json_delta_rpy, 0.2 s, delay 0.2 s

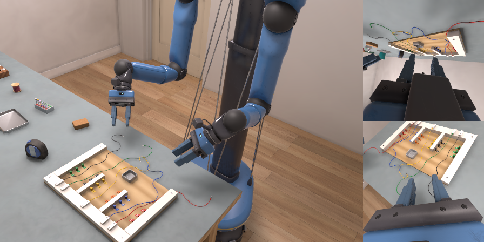R 539 -97 106, 54 57 -62, 72 -69 0, 40. L 518 184 106, 63 -47 -62, 60 80 0, 40. Camera 1115 710 821, -61 -54 -58, -69 72 6

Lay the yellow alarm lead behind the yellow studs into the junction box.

{"right": {"position": {"x": 1.9, "y": 7.7, "z": -2.3}, "rotation": {"roll": -8.6, "pitch": -2.8, "yaw": 7.9}, "grip": 0.59}, "left": {"position": {"x": -1.2, "y": 11.7, "z": -4.2}, "rotation": {"roll": 9.0, "pitch": -1.6, "yaw": -6.8}, "grip": 0.60}}
